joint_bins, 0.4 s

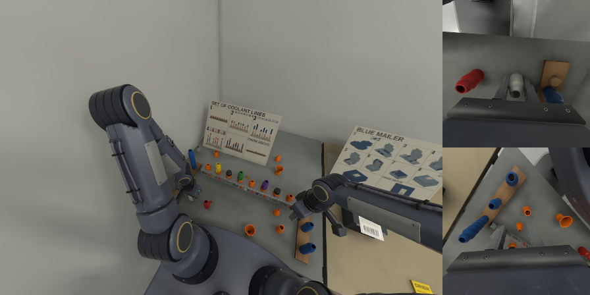R joints 10 16 27 129 -36 49 -2, 322 -165 152, 0 0 -100, -72 69 0, 45. L joints 16 27 -11 141 -74 13 46, 259 290 22, 0 0 -100, 2 100 0, 30. Torso joints 581. Base. Camera 43 32 742, 60 26 -75, 40 -92 0

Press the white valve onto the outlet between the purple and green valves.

128 128 128 128 128 128 128 103 156 80 185 128 217 178 32 1 128 128 128 128
